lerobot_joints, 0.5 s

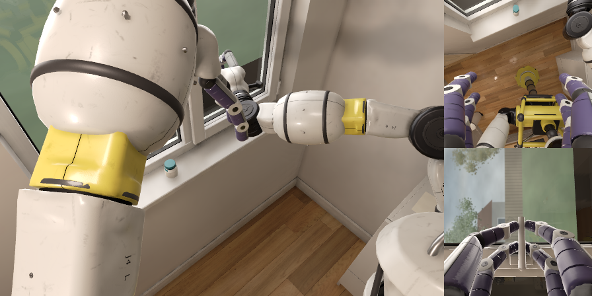R joints 134 1 -130 78 -140 53 113, 1040 21 448, 100 3 0, 0 0 -100, 9, tips 29 -8 230, 29 27 237, -29 13 234, -29 -5 231. L joints 170 9 -147 60 -14 115 -64, 518 241 616, 1 0 -100, 0 -100 0, 202, tips 29 117 235, 29 -117 234, -29 -117 234, -29 117 234. Torso joints 557. Camera 75 298 1038, 66 -21 -72, -31 -95 0
{"right_j1.pos": 134.3, "right_j2.pos": 0.6, "right_j3.pos": -130.2, "right_j4.pos": 78.4, "right_j5.pos": -140.2, "right_j6.pos": 52.6, "right_j7.pos": 113.2, "right_grip.pos": 5, "right_thumb_x.pos": 29.5, "right_thumb_y.pos": -8.0, "right_thumb_z.pos": 229.7, "right_index_x.pos": 29.5, "right_index_y.pos": 26.9, "right_index_z.pos": 237.3, "right_middle_x.pos": -29.5, "right_middle_y.pos": 13.4, "right_middle_z.pos": 234.3, "right_ring_x.pos": -29.5, "right_ring_y.pos": -5.3, "right_ring_z.pos": 231.3, "left_j1.pos": 169.5, "left_j2.pos": 8.7, "left_j3.pos": -146.5, "left_j4.pos": 59.5, "left_j5.pos": -14.5, "left_j6.pos": 115.1, "left_j7.pos": -64.1, "left_grip.pos": 100, "left_thumb_x.pos": 29.5, "left_thumb_y.pos": 116.8, "left_thumb_z.pos": 234.5, "left_index_x.pos": 29.5, "left_index_y.pos": -116.9, "left_index_z.pos": 234.5, "left_middle_x.pos": -29.5, "left_middle_y.pos": -116.9, "left_middle_z.pos": 234.5, "left_ring_x.pos": -29.5, "left_ring_y.pos": 116.9, "left_ring_z.pos": 234.5, "t1.pos": 556.7}

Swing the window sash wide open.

{"right_j1.pos": 138.6, "right_j2.pos": 11.6, "right_j3.pos": -129.8, "right_j4.pos": 93.5, "right_j5.pos": -150.5, "right_j6.pos": 48.1, "right_j7.pos": 118.5, "right_grip.pos": 0, "right_thumb_x.pos": 29.4, "right_thumb_y.pos": 5.5, "right_thumb_z.pos": 223.4, "right_index_x.pos": 29.5, "right_index_y.pos": -16.9, "right_index_z.pos": 217.3, "right_middle_x.pos": -29.5, "right_middle_y.pos": -20.6, "right_middle_z.pos": 216.6, "right_ring_x.pos": -29.5, "right_ring_y.pos": 20.6, "right_ring_z.pos": 216.6, "left_j1.pos": 169.5, "left_j2.pos": 8.6, "left_j3.pos": -146.5, "left_j4.pos": 59.4, "left_j5.pos": -14.4, "left_j6.pos": 115.2, "left_j7.pos": -64.1, "left_grip.pos": 100, "left_thumb_x.pos": 29.5, "left_thumb_y.pos": 116.8, "left_thumb_z.pos": 234.5, "left_index_x.pos": 29.5, "left_index_y.pos": -116.9, "left_index_z.pos": 234.5, "left_middle_x.pos": -29.5, "left_middle_y.pos": -116.9, "left_middle_z.pos": 234.5, "left_ring_x.pos": -29.5, "left_ring_y.pos": 116.9, "left_ring_z.pos": 234.5, "t1.pos": 556.4}
